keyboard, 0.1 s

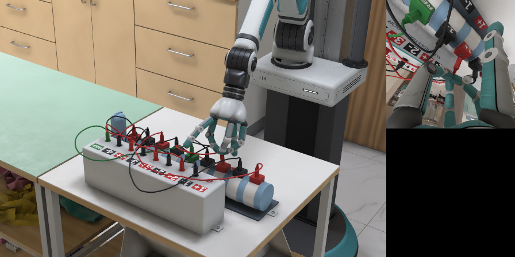R 82 862 1504, -21 87 -44, 71 -17 -69, 0, tips 0 -7 135, 101 -33 139, 5 5 135, -7 5 136, -99 -32 139. Base. Camera 1006, 1 46 89, 100 -1 0

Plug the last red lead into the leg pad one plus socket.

> d1 w3 i1
